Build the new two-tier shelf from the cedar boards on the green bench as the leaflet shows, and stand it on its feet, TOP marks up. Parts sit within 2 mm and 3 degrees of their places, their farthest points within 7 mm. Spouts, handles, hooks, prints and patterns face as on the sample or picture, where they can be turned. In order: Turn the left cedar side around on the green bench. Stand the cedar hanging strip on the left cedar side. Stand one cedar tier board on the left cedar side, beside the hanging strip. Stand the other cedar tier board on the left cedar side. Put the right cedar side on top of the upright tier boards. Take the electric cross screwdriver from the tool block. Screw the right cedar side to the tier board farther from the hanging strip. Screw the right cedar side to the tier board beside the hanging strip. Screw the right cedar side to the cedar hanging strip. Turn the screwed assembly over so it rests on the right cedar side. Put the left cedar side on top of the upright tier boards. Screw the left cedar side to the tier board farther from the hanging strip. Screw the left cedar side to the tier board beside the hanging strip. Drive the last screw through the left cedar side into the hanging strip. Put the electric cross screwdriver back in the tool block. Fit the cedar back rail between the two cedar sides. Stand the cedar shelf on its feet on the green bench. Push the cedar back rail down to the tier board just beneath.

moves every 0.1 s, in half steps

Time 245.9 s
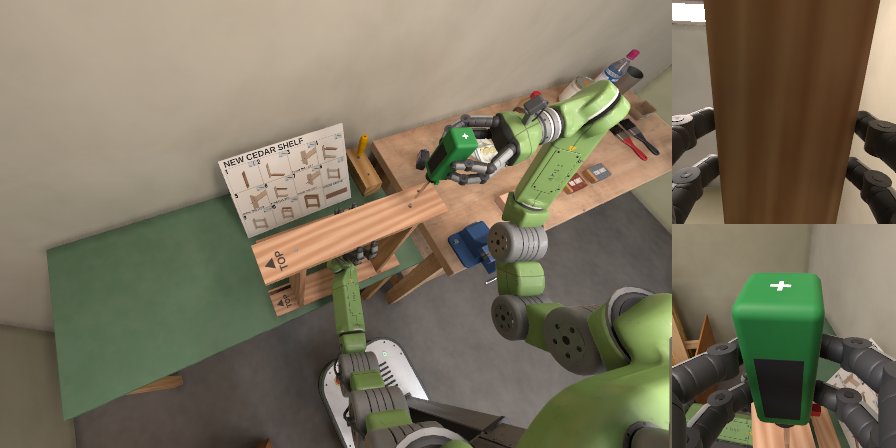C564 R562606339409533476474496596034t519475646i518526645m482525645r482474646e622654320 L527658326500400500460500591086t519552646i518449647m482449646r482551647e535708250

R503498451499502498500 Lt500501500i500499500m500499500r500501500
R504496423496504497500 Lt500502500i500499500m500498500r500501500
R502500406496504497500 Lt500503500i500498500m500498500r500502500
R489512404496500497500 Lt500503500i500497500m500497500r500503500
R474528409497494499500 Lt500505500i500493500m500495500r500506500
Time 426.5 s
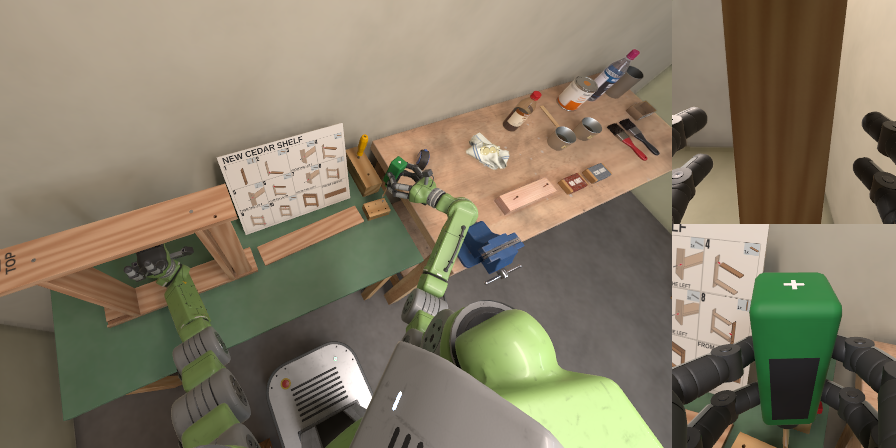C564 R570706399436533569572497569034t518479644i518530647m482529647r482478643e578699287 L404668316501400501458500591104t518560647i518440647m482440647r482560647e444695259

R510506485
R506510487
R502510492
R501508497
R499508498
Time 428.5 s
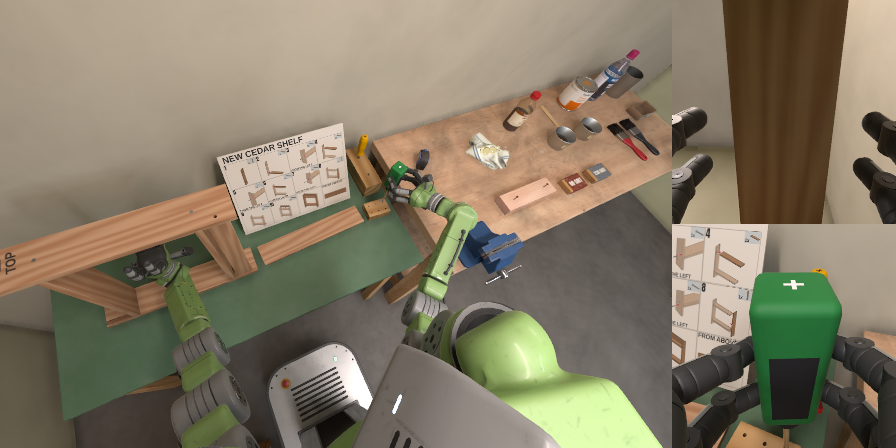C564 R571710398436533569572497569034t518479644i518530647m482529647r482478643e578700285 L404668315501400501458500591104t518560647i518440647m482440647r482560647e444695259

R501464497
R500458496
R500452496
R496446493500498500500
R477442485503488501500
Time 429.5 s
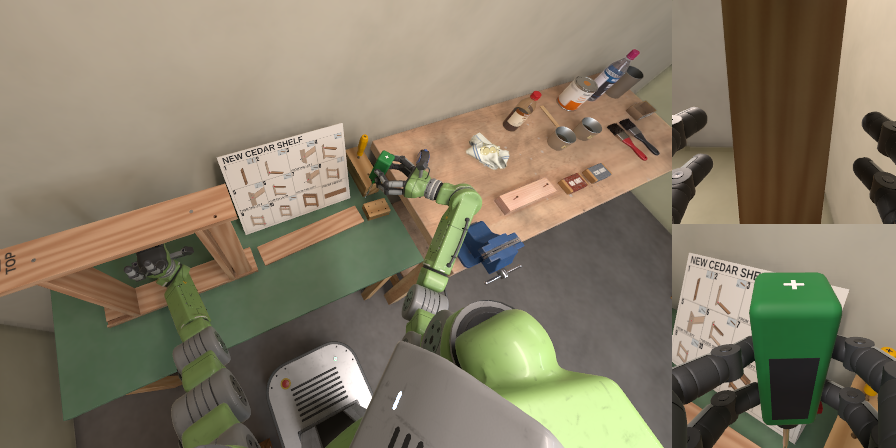C564 R551686389417526550550495586034t518479644i518530647m482529647r482478643e577695289 L404668316501400501458500591104t518560647i518440647m482440647r482560647e444695259

R419436469510468506500
R422430474509472504500
R426424477506476503500
R427420475506478503500
R430420476505480501500
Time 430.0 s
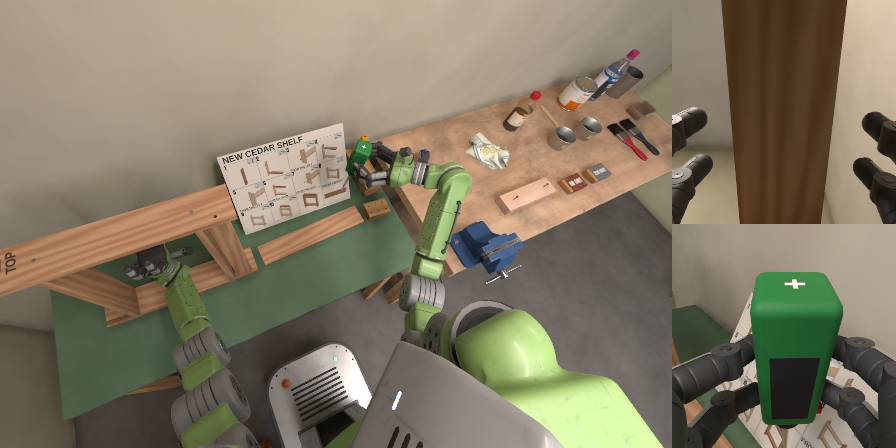C564 R531667382407521531529490595034t519479644i518530647m482529647r482478643e574690295 L404668316501400501458500591104t518560647i518440647m482440647r482560647e444695259

R430418476505482501500
R432420475503486501500
R431418473503488501500
R432418471503488501500
R432418468503490501500
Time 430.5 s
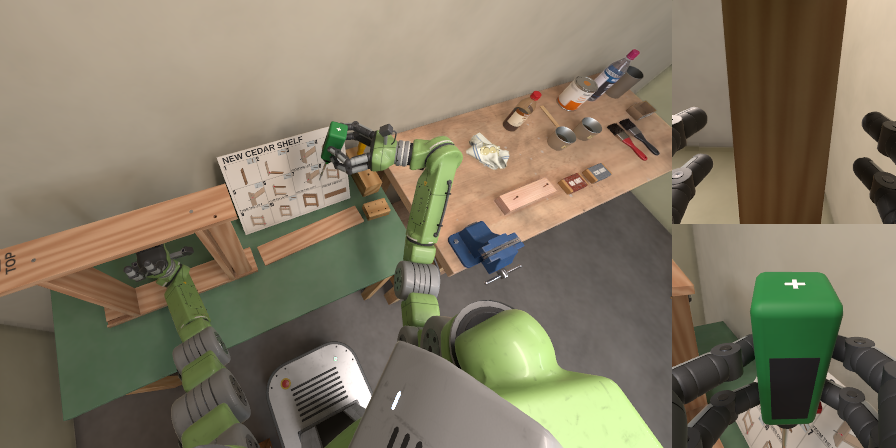C564 R513648376404520520518487598034t519479644i518530647m482529647r482478643e569682302 L404668316501400501458500591104t518560647i518440647m482440647r482560647e444696259

R436422466502492499500
R436420463502492499500e472470528
R437422460503494501500
R436424459501494502500
R438424453
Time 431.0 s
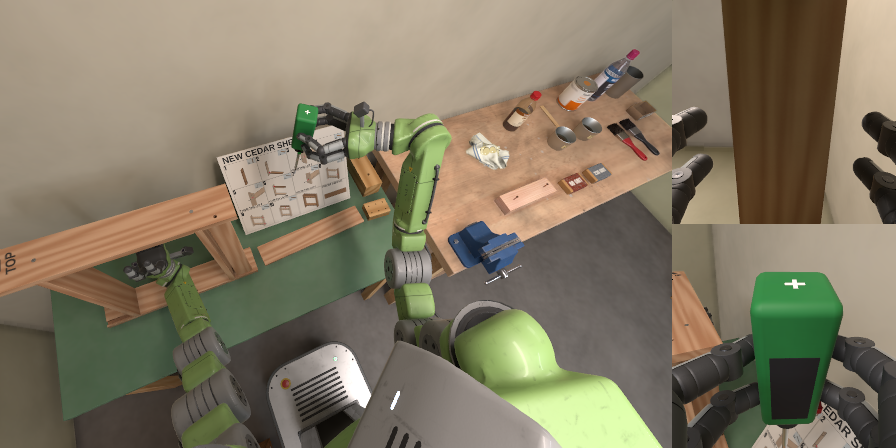C564 R494626366403521513511487599034t519479644i518530647m482529647r482478643e561673308 L404668316501400501458500591104t518560647i518440647m482440647r482560647e444696259

R438424451500496500500
R439424448499496503500
R440426445
R442430441498498501500
R443432439497498502500
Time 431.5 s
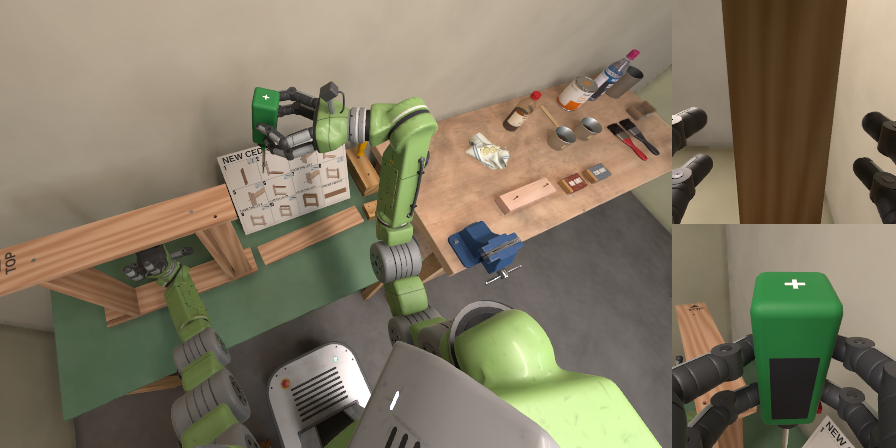C564 R478609353403520511508488599034t519479644i518530647m482529647r482478643e550663309 L404669315501400501458500591104t518560647i518440647m482440647r482560647e444696259

R442434437497500502500
R440438433496500500500
R436446431494500497500
R433458430492500495500e439462483
R432482431493502488500e437470477
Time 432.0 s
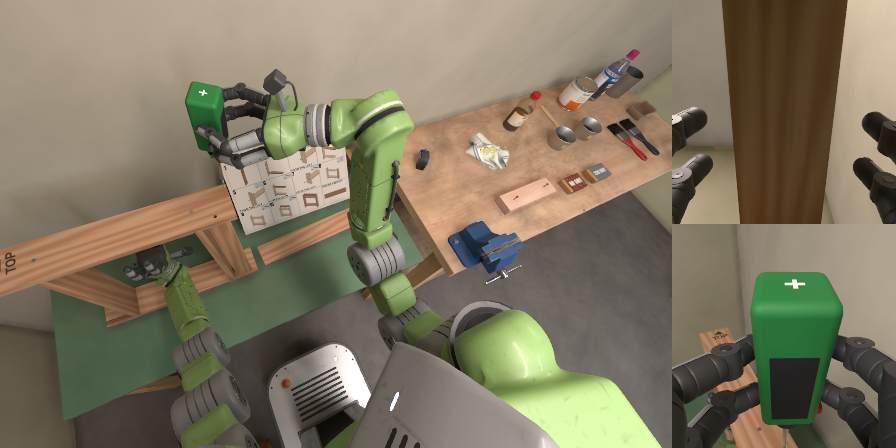C564 R459594334403524509508494599034t519479644i518530647m482529647r482478643e536652306 L404669315501400501458500591104t518560647i518440647m482440647r482560647e444696259

R436508438493502483500
R458528460496500489500
R482536481499500494500
R500524496
R506506499
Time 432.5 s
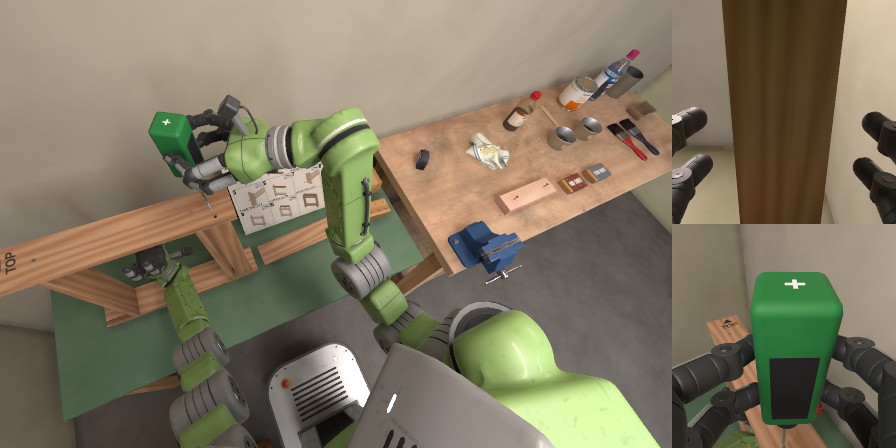C564 R450601327406532510509496600034t519479644i518530647m482529647r482478643e528652300 L404669315501400501458500591104t518560647i518440647m482440647r482560647e444696259

hold
hold
R502498496
Rt499538478m500443462r500550464
R503504494
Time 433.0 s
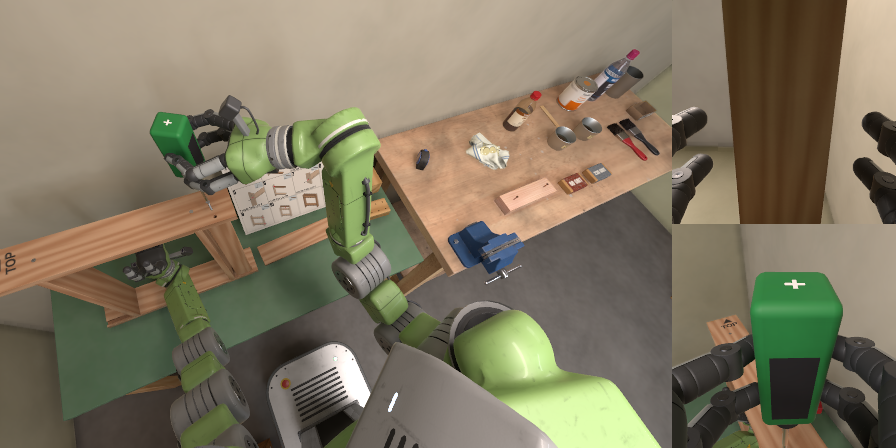C564 R450601327406532509509496600034t519479644i518530647m482529647r482478643e529652300 L404669315501400501458500591104t518560647i518440647m482440647r482560647e444696259

R501516490
R501524490502500499500
R503524494
R504522495
R503522498
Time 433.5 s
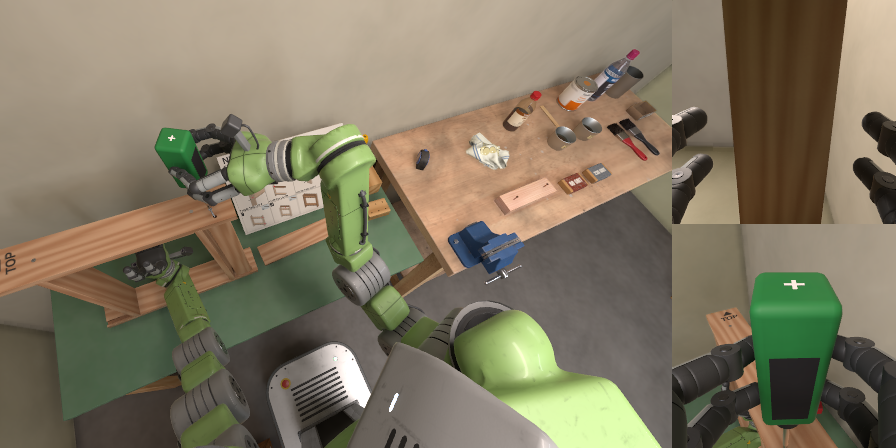C564 R450608326406532510509495600034t518479644i518530647m482529647r482478643e529657297 L404669315501400501458500591104t518560647i518440647m482440647r482560647e444696259

R502518499
R502512499
R503506498
hold
hold
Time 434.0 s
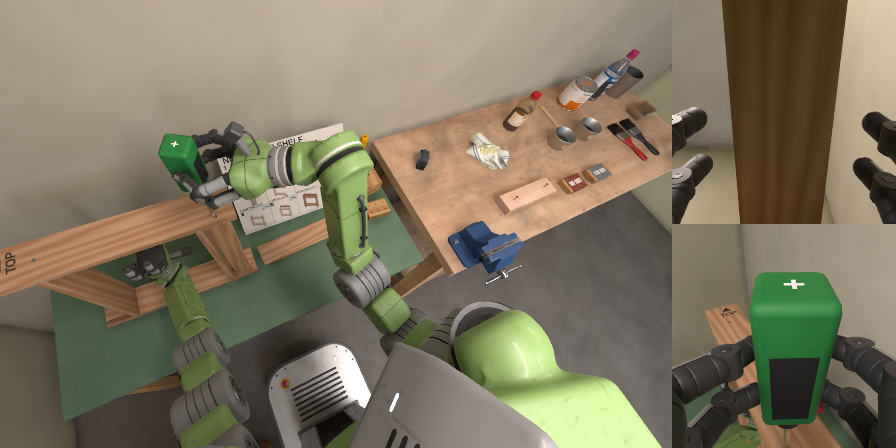C564 R450610326406532510508495600034t518479644i518530647m482529647r482478643e530660296 L404668315501400501458500591104t518560647i518440647m482440647r482560647e444696259

hold
hold
R504500500
hold
hold
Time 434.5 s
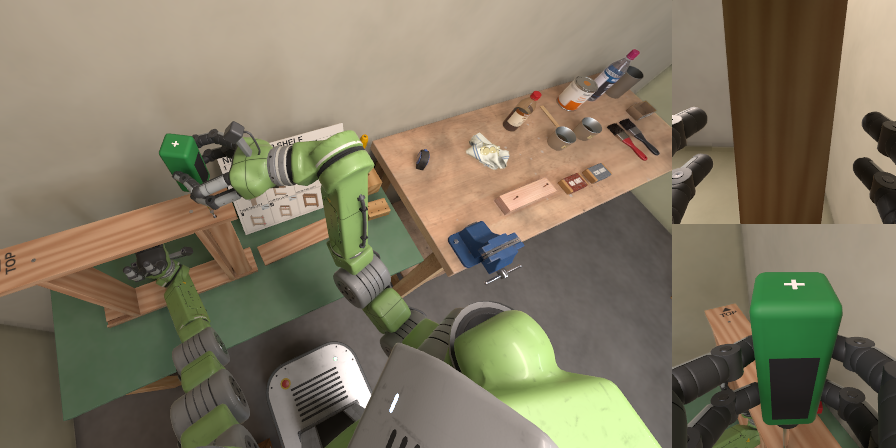C564 R450610326406532510508495600034t518479644i518530647m482529647r482478643e530660297 L404668315501400501458500591104t518560647i518440647m482440647r482560647e444696259

R502502499
hold
R502504499
hold
R501504502499500498500
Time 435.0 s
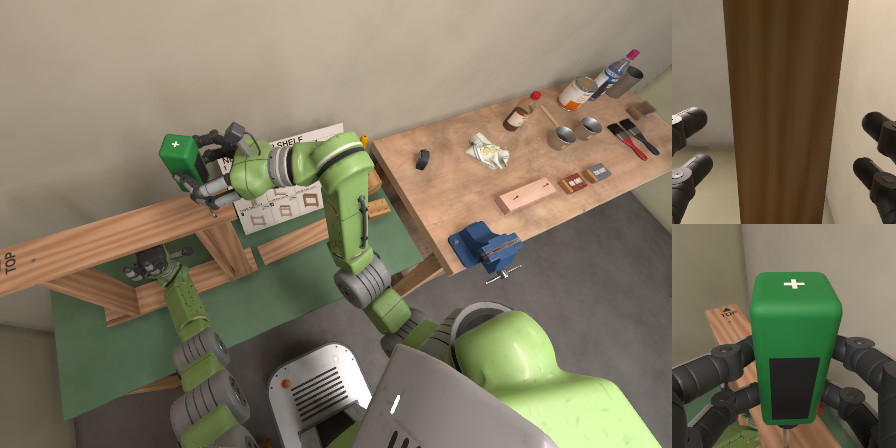C564 R450610326406532510508495600034t518479644i518530647m482529647r482478643e530660296 L404668315501400501458500591104t518560647i518440647m482440647r482560647e444696259

hold
R501506502
R500506500
hold
R498508501
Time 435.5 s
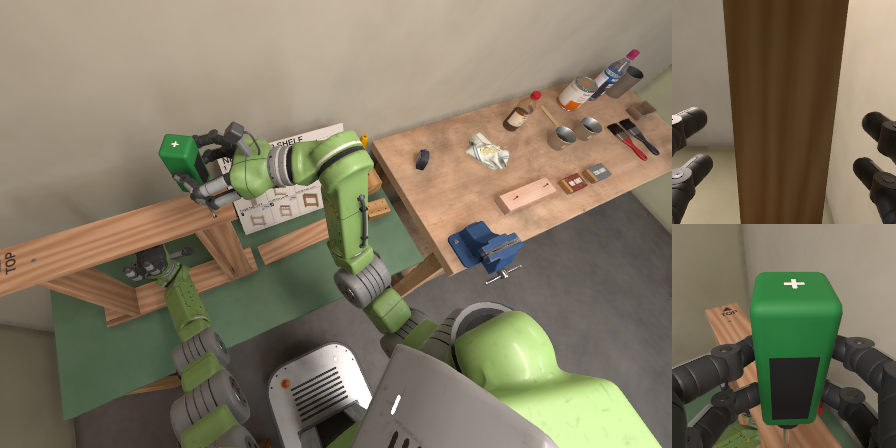C564 R450610326406532509508495600034t518479644i518530647m482529647r482478643e530660297 L404668315501400501458500591104t518560647i518440647m482440647r482560647e444695259

R499508503
R499510503497500499500
hold
R499510503
hold
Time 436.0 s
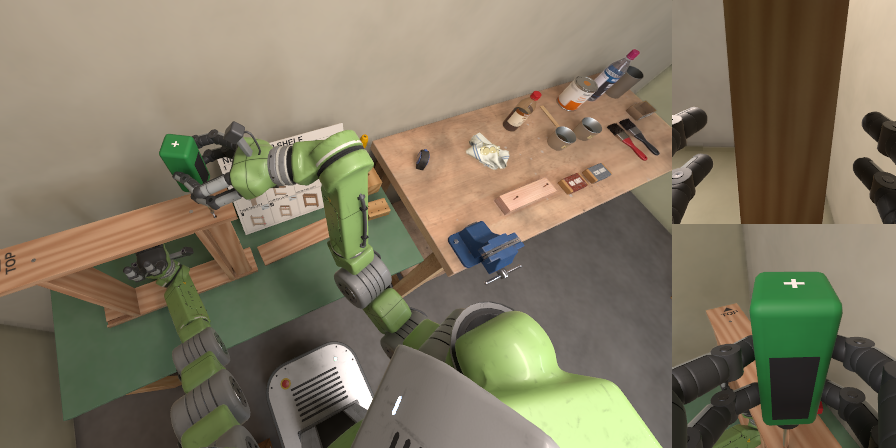C564 R450611326406532509508495600034t518479644i518530647m482529647r482478643e530660297 L404668315501400501458500591104t518560647i518440647m482440647r482560647e444695259

hold
R498510501
hold
hold
R498514504
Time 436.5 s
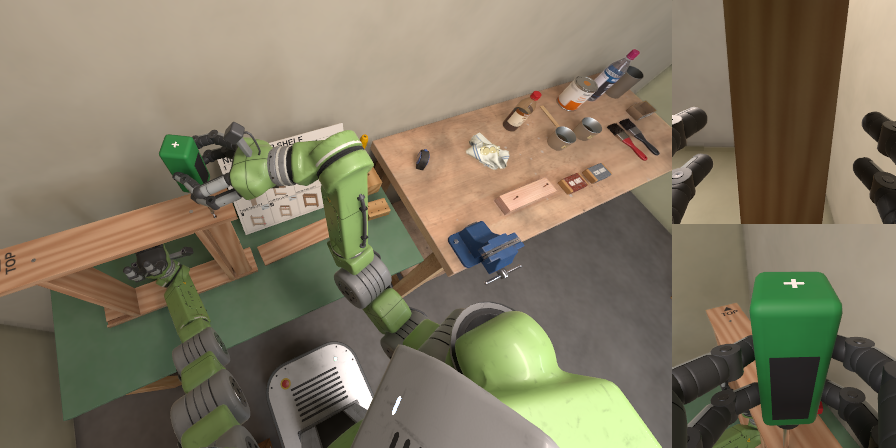C564 R450611326406532509508495600034t518479644i518530647m482529647r482478643e530661297 L404668315501400501458500591104t518560647i518440647m482440647r482560647e444695259

R496520505498502497500
R494526506
R492532510495502496500i500441459m500442460r500549468
R491534512
R489538513
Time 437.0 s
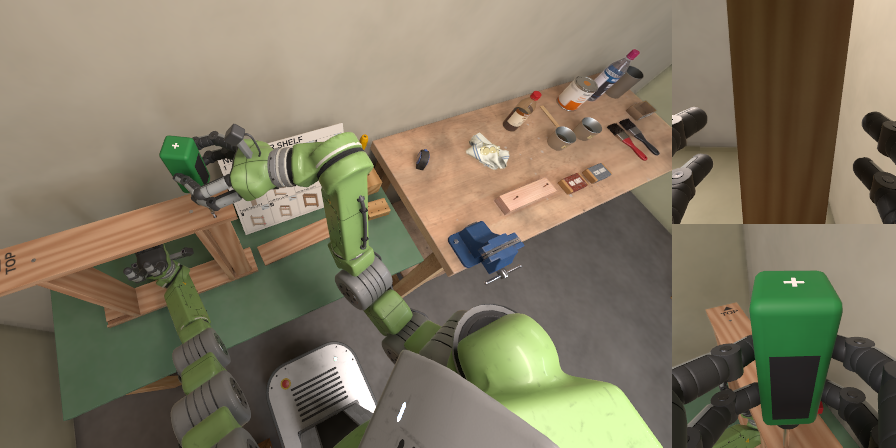C564 R450611326406532509508495600034t519479644i518530647m482529647r482478643e530661297 L404668315501400501458500591104t518560647i518440647m482440647r482560647e444695260

hold
R488538512
R488538512
R488540512
hold
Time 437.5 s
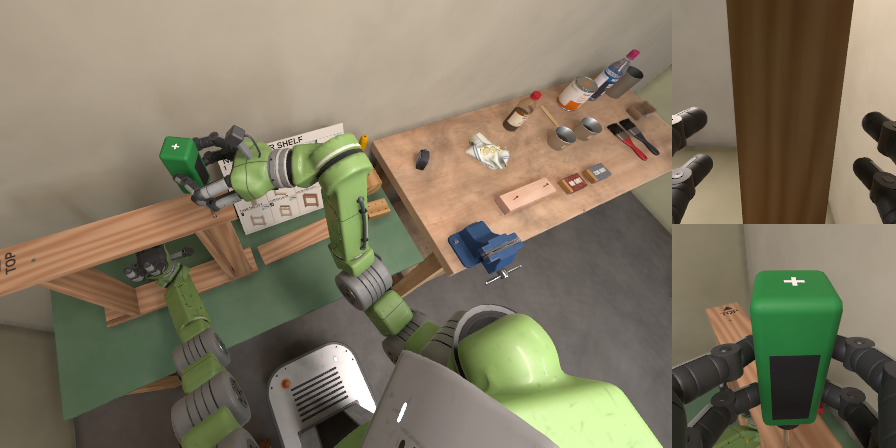C564 R450612326405532509507495600034t519479644i518530647m482529647r482479643e530662297 L404668315501400501458500591104t518560647i518440647m482440647r482560647e444695260

hold
R489538513
R489538513
hold
hold
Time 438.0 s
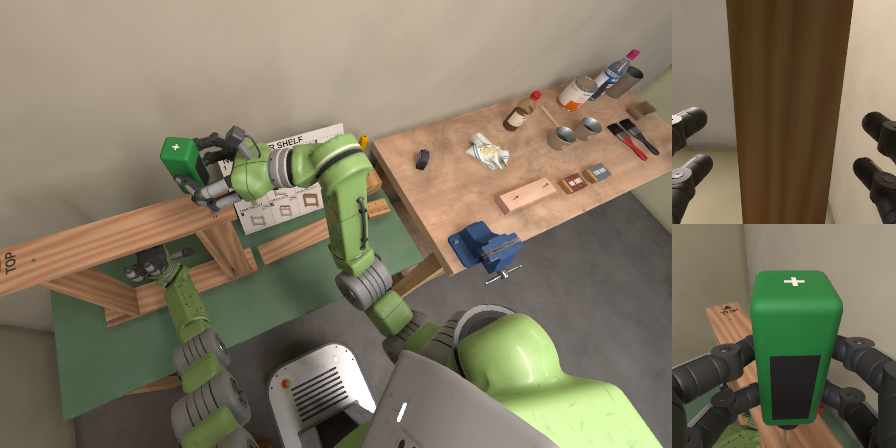C564 R450612326406532509507495600034t519479644i518530647m482529647r482478643e530662297 L404668315501400501458500591104t518560647i518440647m482440647r482560647e444695260

hold
hold
hold
R493536511
hold
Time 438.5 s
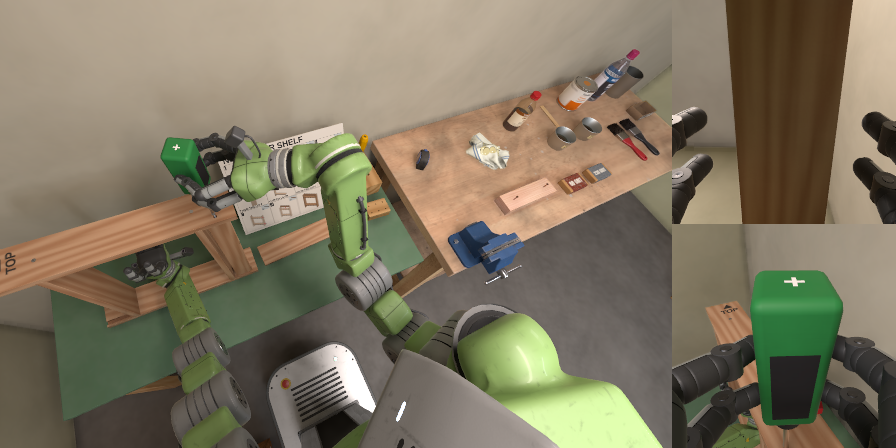C564 R450613326406532508507495600034t519479644i518530647m482529647r482478643e531662297 L404668315501400501458500591104t518560647i518440647m482440647r482560647e444695260

R493536511
hold
R490536511
R490538511
hold
